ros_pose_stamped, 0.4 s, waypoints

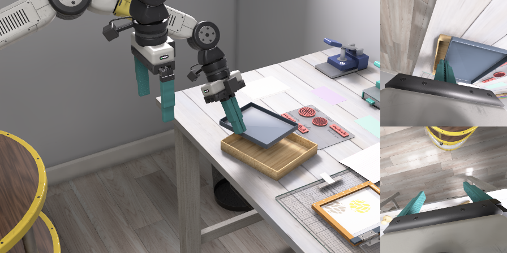R 515 -197 305, 0 0 -100, 0 100 0, 110. L 801 -78 76, 14 -48 -87, 96 29 0, 2. Camera 93 -1190 949, 38 75 -55, 88 -47 -3
right_pose: {position: {x: 0.5149, y: -0.1966, z: 0.3055}, orientation: {x: 0.000, y: -1.000, z: 0.000, w: 0.001}}
right_gripper: {position: 0.1100}
left_pose: {position: {x: 0.8010, y: -0.0777, z: 0.0762}, orientation: {x: 0.577, y: 0.774, z: -0.155, w: 0.208}}
left_gripper: {position: 0.0018}

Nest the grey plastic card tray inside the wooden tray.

right_pose: {position: {x: 0.5147, y: -0.1964, z: 0.3058}, orientation: {x: 0.000, y: -1.000, z: 0.000, w: 0.001}}
left_pose: {position: {x: 0.8045, y: -0.1226, z: 0.0662}, orientation: {x: 0.582, y: 0.769, z: -0.156, w: 0.211}}
left_gripper: {position: 0.0000}
